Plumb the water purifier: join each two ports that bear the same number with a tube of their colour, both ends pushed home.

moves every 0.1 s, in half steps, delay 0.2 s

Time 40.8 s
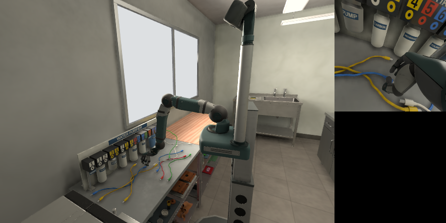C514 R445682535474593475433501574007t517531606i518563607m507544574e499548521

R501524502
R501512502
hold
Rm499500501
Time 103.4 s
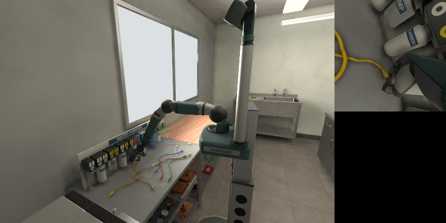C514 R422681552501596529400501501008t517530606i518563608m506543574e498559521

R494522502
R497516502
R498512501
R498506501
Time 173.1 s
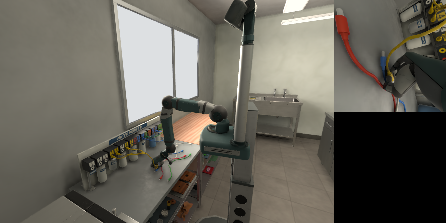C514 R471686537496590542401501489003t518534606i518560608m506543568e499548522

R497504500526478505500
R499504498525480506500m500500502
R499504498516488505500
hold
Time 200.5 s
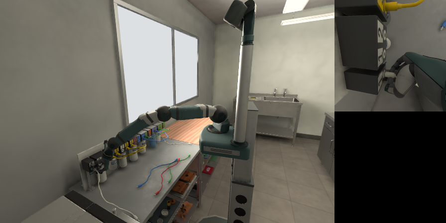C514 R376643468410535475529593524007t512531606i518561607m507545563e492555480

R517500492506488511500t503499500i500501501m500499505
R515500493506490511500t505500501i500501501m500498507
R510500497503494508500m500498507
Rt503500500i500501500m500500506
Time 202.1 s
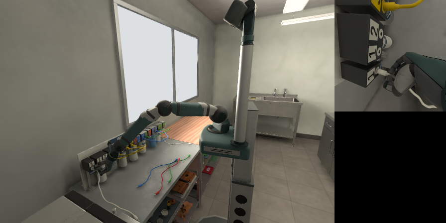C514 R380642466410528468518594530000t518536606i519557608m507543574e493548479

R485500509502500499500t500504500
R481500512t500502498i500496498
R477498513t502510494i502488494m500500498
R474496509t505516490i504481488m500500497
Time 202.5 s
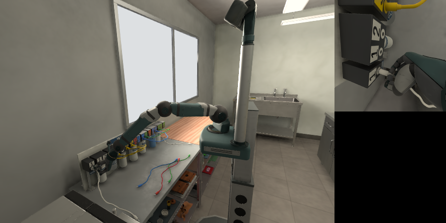C514 R379642467410529468519593531000t515539605i518559608m507543574e493550479

R472492506501500502500t506519489i505480486m500500497
R471490505t506518490m500500497
R468488504m500500497
Rm500500497
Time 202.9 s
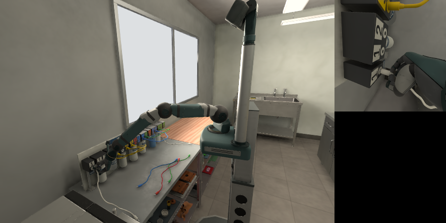C514 R378643466410530468520593532000t514541603i518558608m507544571e493552479

R470486507
R472488506i504480488m500500497
hold
R470488507
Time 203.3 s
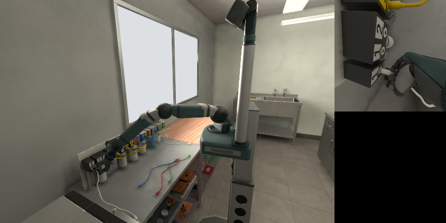C514 R377643466410530468520593531000t514541602i518559607m507545568e493553479

Rm500500497
hold
hold
Rm500500498
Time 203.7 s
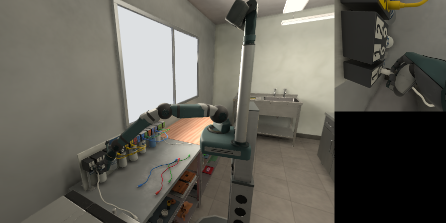C514 R377643466410530468521593531000t514541602i518559607m507545565e493553479

hold
hold
R469486509
R469484509
R469484509501498504500
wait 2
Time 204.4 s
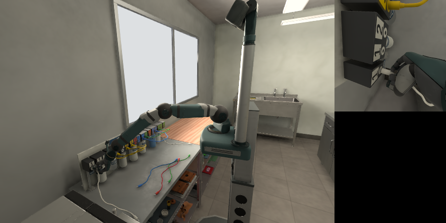C514 R377642466410531468521593531000t514542602i518559607m507545563e493553479

hold
R468486507
R466486506
R466488506
hold
R467488503
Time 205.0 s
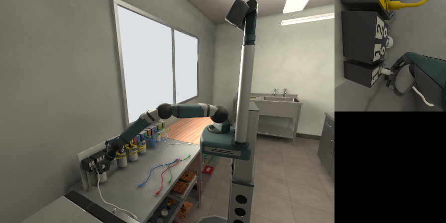C514 R377642466410531468521593531000t514542602i518559607m507545563e492553479

hold
hold
hold
R468488504
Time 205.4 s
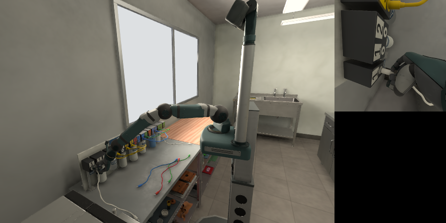C514 R377642466410531468521593531000t514542601i518559607m507545563e492553479

hold
R469490506
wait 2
R469492509
R470492510
R471492515
R471492515
hold
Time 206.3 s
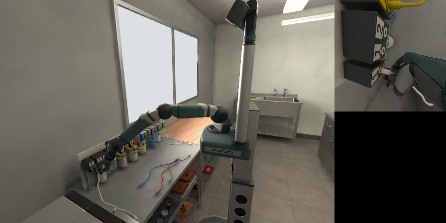C514 R377643466410531468521593531000t514542602i518559607m507545563e492553479

R473492513
hold
hold
hold
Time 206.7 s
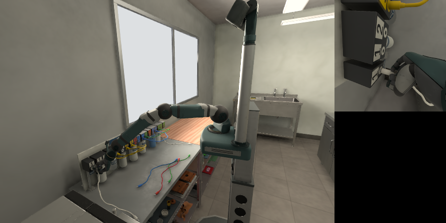C514 R377643466410531468521593531000t513542602i518559607m507545563e492553479

R480494510
R490494507
R498496507
R504498505
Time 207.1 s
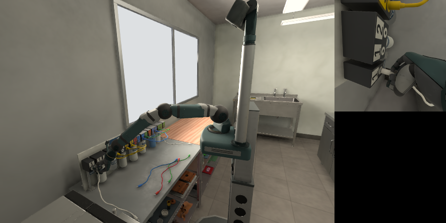C514 R377643467410530468520593531000t513542602i518559607m507545563e493552479

R505498504
R504500499i505480486
R504498499
R504498499
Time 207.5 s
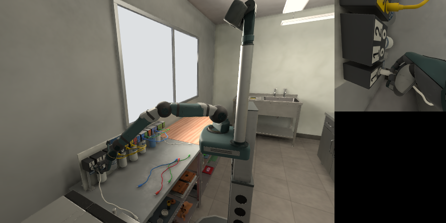C514 R378643467410529468519593531000t514541604i518557608m507545563e493550480

Rt506518489i505480485
R503498500
R503498500500500500500 B500500500
hold
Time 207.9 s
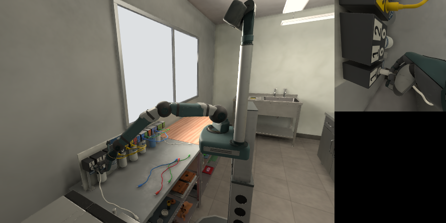C514 R378643467410529468519593531000t516542604i518557608m507545563e493550479

hold
hold
R501498502
hold
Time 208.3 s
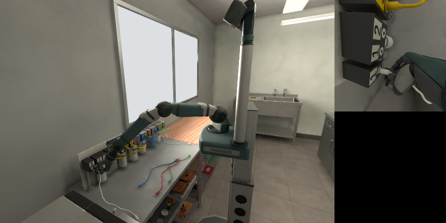C514 R378643466410529468519593531000t516542604i518557608m507545563e493550479

hold
hold
hold
Rt504514492i504483488m500500501
R505500504501500502500t503503498i502493494m500499505
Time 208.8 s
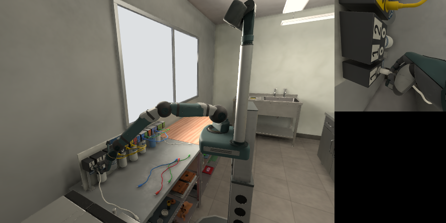C514 R378642466410529468519593531000t516542603i518557608m507545563e493550479

Rt502492503i500504499m500499509
Rt501488504i499507499m500501508
Rt501487504i499507499m499500507
Ri499505500m499500506
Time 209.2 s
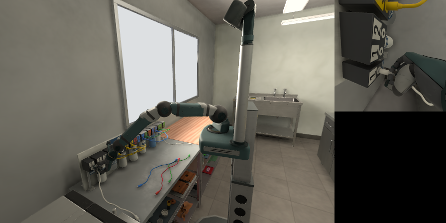C514 R379642466410529467518593531001t517536605i518560607m507544570e493549479

R498500501500500500500t500497499m499500505
R500500500t500501499i500500501m500500504
R503500498m500501503
R506502498498500501500i500499500
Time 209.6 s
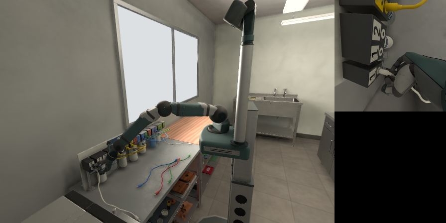C514 R379642466410529467519593531011t518528607i518565608m506543575e493549479

R505502496
hold
Rm500501501
Rm500501500
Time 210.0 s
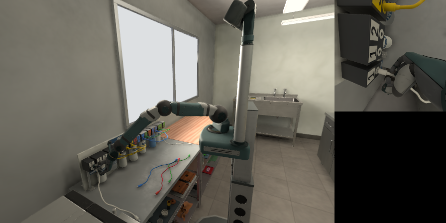C514 R380642466410528467518593531010t518529607i518565608m506544576e493548479

Rt500504500i501495500m500500499
R501500502t500505500m500500499
Ri500495500
R500500503i500495500
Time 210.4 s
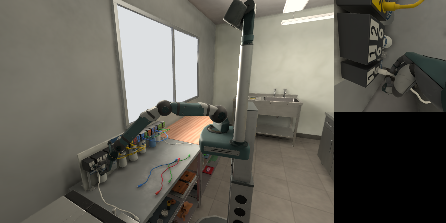C514 R380642466410528467518593531005t518532607i518561608m506544575e493548479

Ri500495500
Rt500501500i501495500
Rt500502500i500500499
Rt500503500i500501500
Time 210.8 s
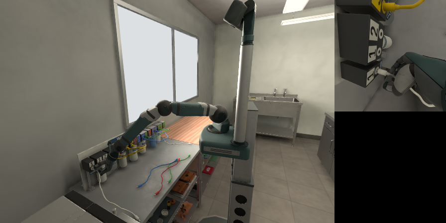C514 R380643466410528467518593531000t518535607i518557608m506544575e493548479

R498498501t500503500
R494498505500500500500t500503500
R486498508t500504500
R480498510502500499500t501503498i501496498m500500499
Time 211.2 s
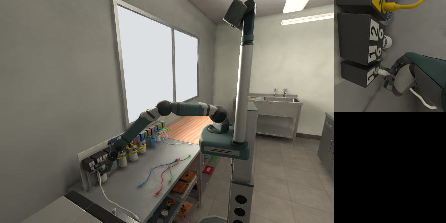C514 R380642466410528468518593531000t518537607i519558608m506544575e493548479

R476496511t502510493i502488493m500500497
R470494510t504517488i504481488
R467490510t504519487i504480488m500500497
R464486510t504519488i504481489m500500497
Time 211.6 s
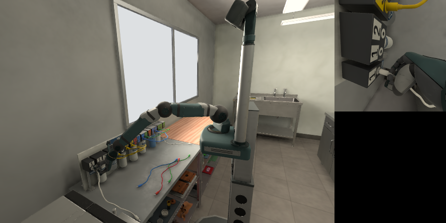C514 R379643466410530467519593532000t517539605i519557606m506544573e493551479

R462486509m500500497
Rm500500497
Rm500500497
hold
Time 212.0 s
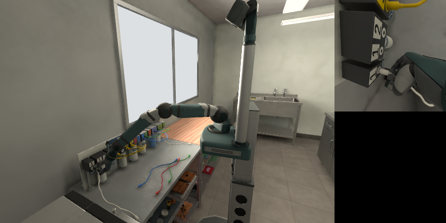C514 R378643466410531468520593532000t516540604i519558605m506544570e493552479

Rt504518489i504481490m500500497
hold
R469490506m500500497
hold
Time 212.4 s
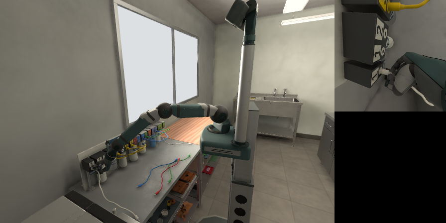C514 R378642467410531468520593532000t517540604i519558605m506545566e493552480

R475492504m500501497
R485494504
R492498503
R501500504
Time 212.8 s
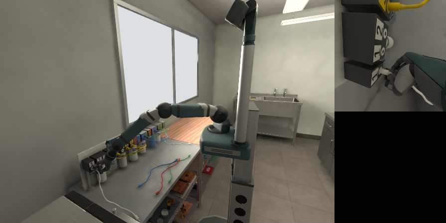C514 R378642467410530468520593531000t517540604i519557605m506545563e493551480

R504500505
R506500501
R506500498
Rt504519487i504481488
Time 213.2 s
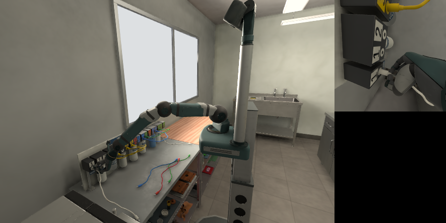C514 R378642467410529468519593531000t516539605i519556607m506545562e493550480

hold
R503500498500500500500
hold
R504500499
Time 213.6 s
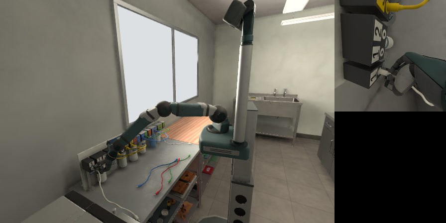C514 R378642467410529468519593531000t517539606i519556607m506545562e493549479

hold
Rt504520486i504481487
R504500499t503516490i503485490m500499502
R502500499t502503496i501497496m500498506
R500500500t501490501i499509500m500500508
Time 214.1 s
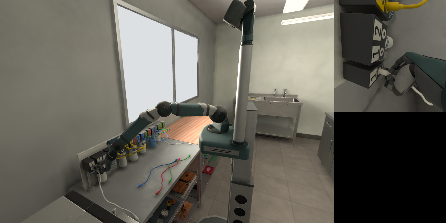C514 R378642467410529468519593531000t517539606i519556607m506545562e493549479

Rt500488500i498513501m500499509
R502500503t499485502i498513501m500500506
R502500506t499491502i499507501m500499505
R507498512498502501500t500497500i500501500m500500504
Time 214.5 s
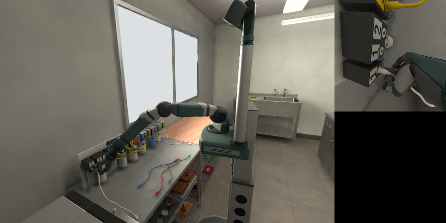C514 R378642466410529467519593531009t518530606i518565607m506544571e493550479

R515494516i500499500
R529488521500502500500t500501499
R544482521500502500500m500500499
R545484513504496502500
